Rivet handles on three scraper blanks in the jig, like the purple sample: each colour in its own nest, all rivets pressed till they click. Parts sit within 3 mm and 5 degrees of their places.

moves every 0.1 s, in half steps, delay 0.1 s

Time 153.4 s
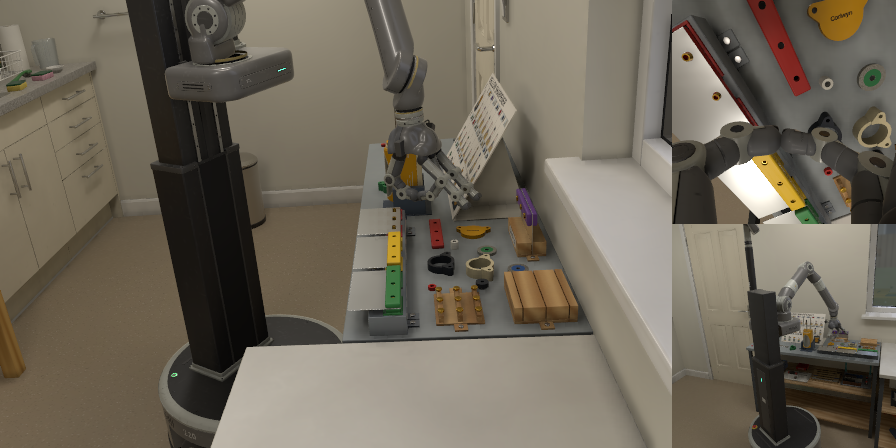C523 R534642612506600495580492441000t500487655i530618663m500506655r470621660e503492663

R536542550497530496500t500498502i500508493m500507504r500504497
R532550540497526496500t500499502i500505496
R522546524499516497500m500506503
R510536511501508498500i500502498
R503518504i500501499
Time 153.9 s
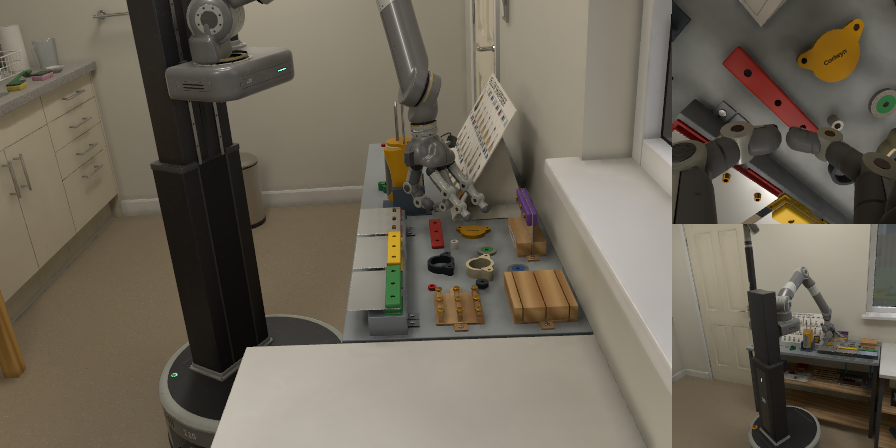C523 R543654623506599492564490424004t500485658i530624658m500512659r470624657e511501675

hold
R500500500
hold
hold
hold
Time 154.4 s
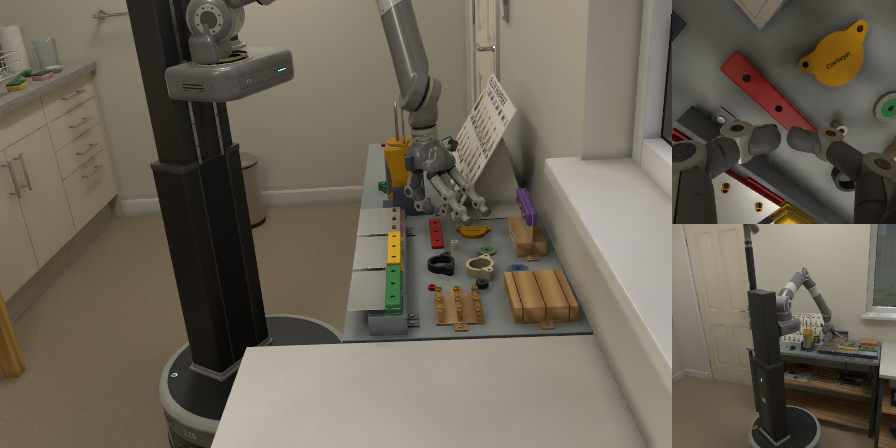C523 R543656623507599492564490424005t500485658i530625657m500513660r470624657e512503674

R499516502t500505500m500495500
R499536502
R500542500t500505500m500495500
R502536501t500500499i500499501m500499500
R499528502t500500499i500498502m500499499r500499501
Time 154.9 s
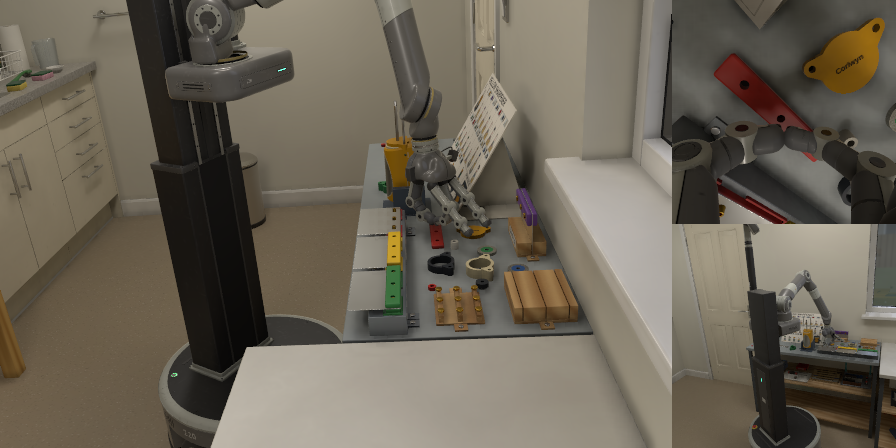C523 R543663623507599492564490424000t500489658i530625657m500509660r470624657e513507671

R499522502i500497502
R501514498i500499501r500498501
R500510500t500501500i500499501
R500508500i500498501r500499501
R504508502i500499501r500499501
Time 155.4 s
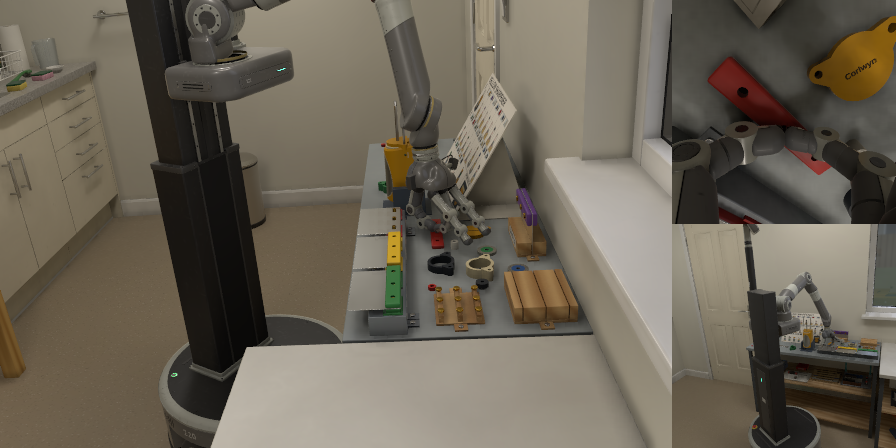C523 R543667623507599492564490424000t500489656i530622659m500509660r470622659e514511669

R509506504i500499500r500498502
R516506508i500499500
R520506510
R520506510
R513506506
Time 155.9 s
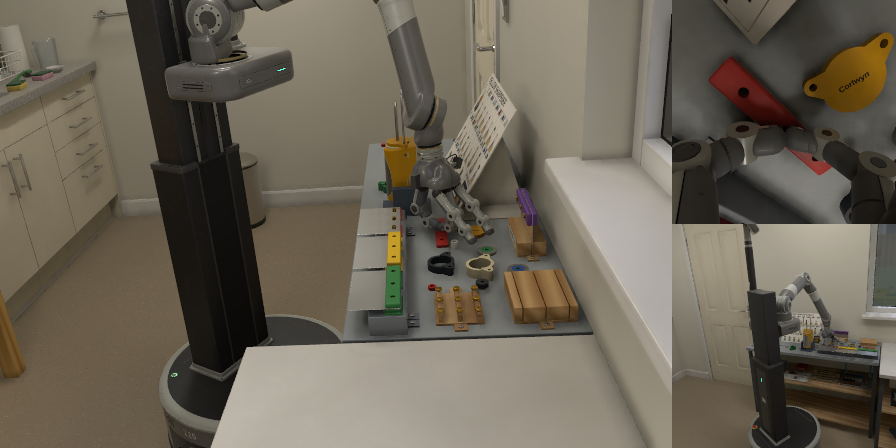C523 R545667624507599492564490424000t500490656i530619661m500509660r470621661e515513672

R505504504
R503494504
R501484503
R499472497499496502500t500496500i500502499m500503500r500501499
R498466495499490502500t500489500i500503498m500510500r500503497
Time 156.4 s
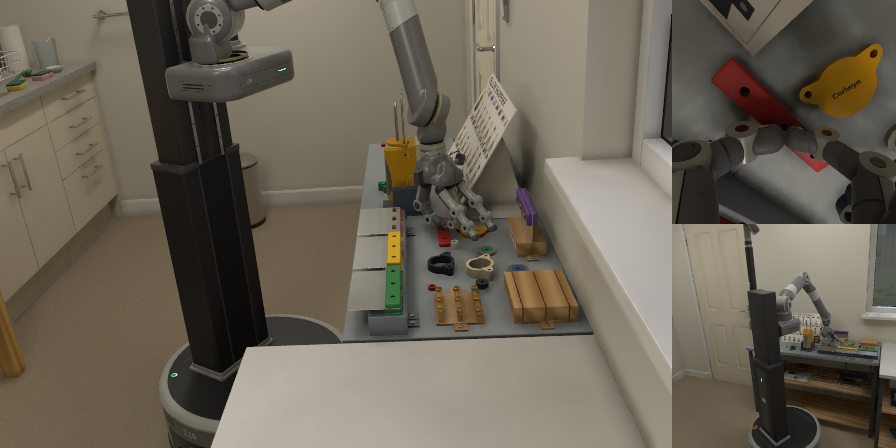C523 R547665625507599492564490424000t500489658i530620660m500510660r470620661e515512674

R499474493500484500500t500484502i500504497m500515500r500504496
R500484491502478501500t500487501m500513500e494488490
R498488490501476503500e494494488
R499492493501474503500t500496499e494492486
R499494493501472503500e493494481
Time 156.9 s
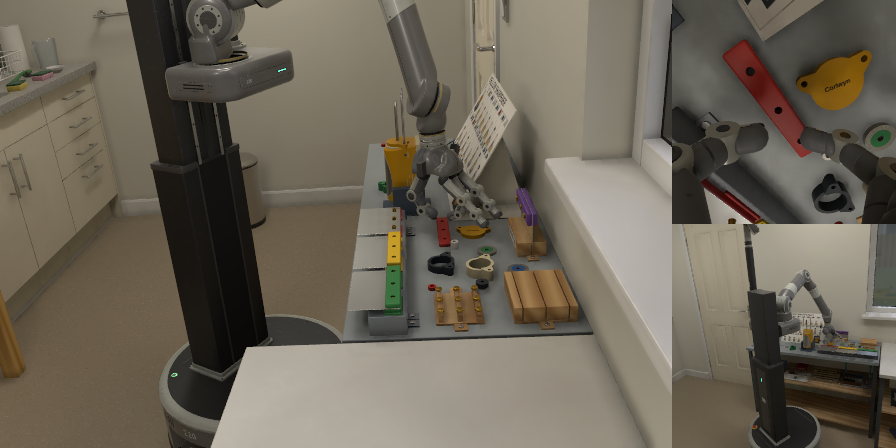C523 R547659623507600494578491437029t500473658i530624657m500525660r470624657e513507672

R499494493501470503500t500499500
R501496494503468504500
R501496494503466504500
R498498495501466503500
R498496495501468503500
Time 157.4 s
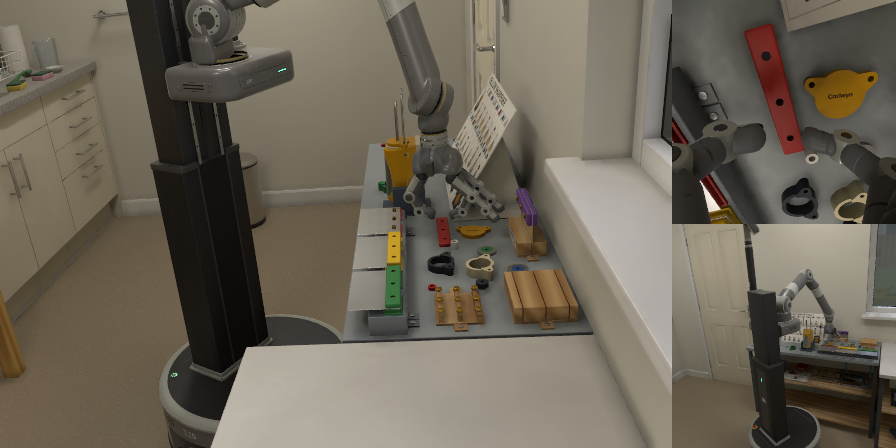C523 R547658622505600497592494461031t500472658i530624657m500526660r470624657e511506666

R500496496501470503500
R502498496502472501500
R500498496502478501500
R500498496502484501500
hold
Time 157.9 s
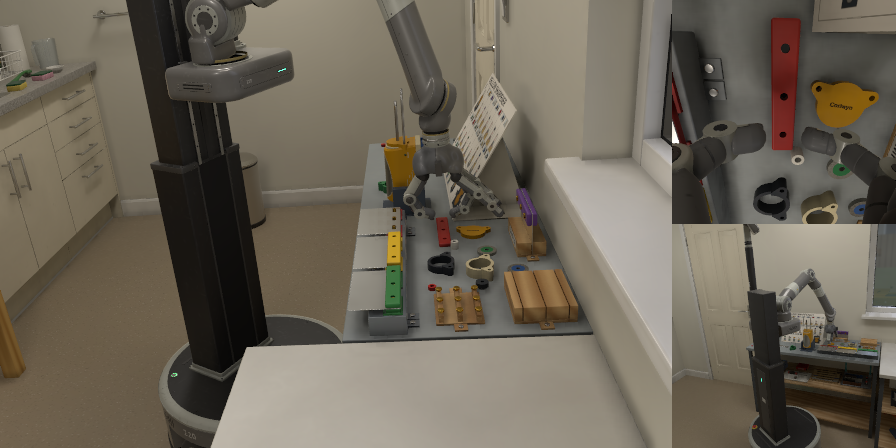C523 R547657620504600499599496488031t500472658i530624657m500526660r470624657e510505662

hold
hold
R498520499
R499542497499502497500
R499550497500502496500
